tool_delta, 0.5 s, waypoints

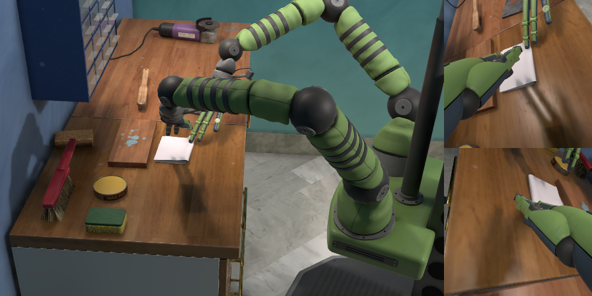R 8 1052 1779, 3 100 5, -54 6 -84, 31, tips 62 122 85, 27 163 112, 4 174 118. L -102 964 1464, 3 99 -16, 18 -16 -97, 31, tips 63 -122 85, 27 -162 112, 4 -174 119. Camera 1921, 1 54 84, 100 -2 0

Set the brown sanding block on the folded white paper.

R500499501501500500499i500500500m500498502 L491503496499500504500t500500500i500500500m500500500
